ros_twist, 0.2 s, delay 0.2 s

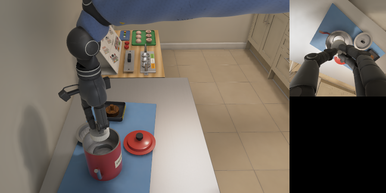R 863 -428 228, -1 0 -100, 18 -98 0, 1, tips 0 -12 176, 15 11 178, -15 11 178. Camera 891 100 730, -25 -75 -61, -95 31 0

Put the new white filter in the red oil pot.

twist: {linear: {x: 0.000, y: 0.002, z: -0.006}, angular: {x: 0.00, y: 0.00, z: 0.00}}
gripper: {position: 0.000}
thumb: {thumb_x: 0.000, thumb_y: 0.000, thumb_z: 0.000}
index: {index_x: 0.000, index_y: 0.000, index_z: 0.000}
middle: {middle_x: 0.000, middle_y: 0.000, middle_z: 0.000}
